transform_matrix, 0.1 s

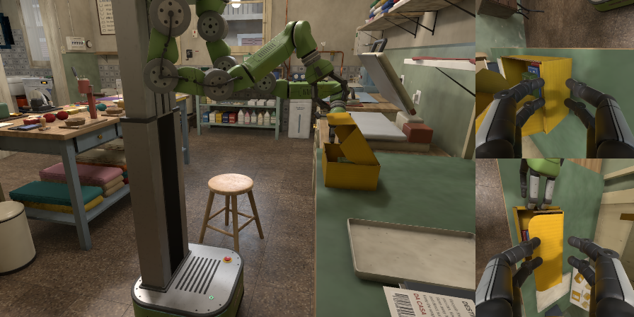R 571 -9 1067, 54 2 -84, 84 3 55, 42, tips 18 -29 147, 18 29 147, -18 30 147, -18 -29 147. L 598 83 897, 0 -69 -72, 2 72 -69, 32, tips 19 24 147, 18 -24 147, -18 -24 147, -18 24 147. Base. Camera 494 -1072 1218, -23 92 -33, 97 24 0
right matrix: -0.038 0.838 0.545 0.571 0.999 0.033 0.019 -0.009 -0.002 0.545 -0.838 1.067; gripper: 0.042; thumb: 0.018 -0.029 0.147; index: 0.018 0.029 0.147; middle: -0.018 0.030 0.147; ring: -0.018 -0.029 0.147
left matrix: -1.000 0.017 0.001 0.598 0.012 0.721 -0.693 0.083 -0.012 -0.693 -0.721 0.897; gripper: 0.032; thumb: 0.019 0.024 0.147; index: 0.018 -0.024 0.147; middle: -0.018 -0.024 0.147; ring: -0.018 0.024 0.147
base: 0.000 0.000 0.000

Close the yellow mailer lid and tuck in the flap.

right matrix: -0.040 0.839 0.542 0.578 0.999 0.033 0.023 -0.009 0.002 0.543 -0.840 1.068; thumb: 0.018 -0.029 0.146
left matrix: -1.000 0.014 -0.010 0.595 0.017 0.731 -0.682 0.084 -0.002 -0.682 -0.732 0.888; gripper: 0.017; index: 0.018 -0.008 0.142; middle: -0.018 -0.021 0.147
